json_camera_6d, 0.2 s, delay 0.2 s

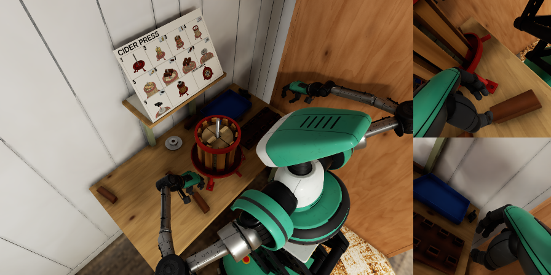R 423 -206 1338, -18 41 89, -67 -71 19, 28, tips 15 25 124, 24 68 125, 6 68 125, -10 40 66, -22 39 59. L -48 240 1175, 11 60 79, -74 58 -33, 28, tips 15 -26 124, 24 -68 125, 6 -68 125, -10 -40 66, -21 -39 60. Base. Camera 1168, -1 -60 -80
{"right": {"position": [0.423, -0.206, 1.338], "rotation": [-0.716, 0.569, -0.404, -0.674, -0.713, 0.192], "gripper": 0.028, "thumb": [0.015, 0.025, 0.124], "index": [0.024, 0.068, 0.125], "middle": [0.006, 0.068, 0.125], "ring": [-0.010, 0.040, 0.066], "little": [-0.022, 0.039, 0.059]}, "left": {"position": [-0.048, 0.240, 1.175], "rotation": [0.659, 0.553, -0.509, -0.744, 0.581, -0.332], "gripper": 0.028, "thumb": [0.015, -0.026, 0.124], "index": [0.024, -0.068, 0.125], "middle": [0.006, -0.068, 0.125], "ring": [-0.010, -0.040, 0.066], "little": [-0.021, -0.039, 0.060]}, "base": [0.000, 0.000, 0.000]}

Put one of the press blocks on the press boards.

{"right": {"position": [0.423, -0.206, 1.338], "rotation": [-0.716, 0.569, -0.404, -0.674, -0.713, 0.192], "gripper": 0.028, "thumb": [0.015, 0.025, 0.124], "index": [0.024, 0.068, 0.125], "middle": [0.006, 0.067, 0.125], "ring": [-0.010, 0.040, 0.066], "little": [-0.021, 0.039, 0.058]}, "left": {"position": [-0.048, 0.258, 1.188], "rotation": [0.579, 0.604, -0.548, -0.808, 0.517, -0.284], "gripper": 0.028, "thumb": [0.015, -0.026, 0.124], "index": [0.023, -0.068, 0.125], "middle": [0.006, -0.069, 0.125], "ring": [-0.010, -0.040, 0.065], "little": [-0.021, -0.039, 0.059]}, "base": [0.000, 0.000, 0.000]}
